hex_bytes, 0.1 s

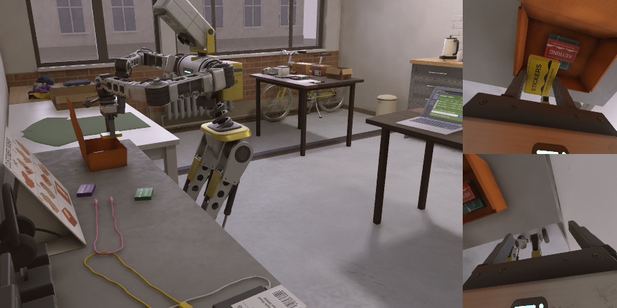R -543 392 1922, -12 99 -7, -38 1 92, 110. L -510 428 1622, 0 100 0, -47 0 88, 53. Base. Camera 563, -1 31 95, 100 2 0

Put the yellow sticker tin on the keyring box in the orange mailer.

8008008008008008000097E28CB7F78008008008A0800800800
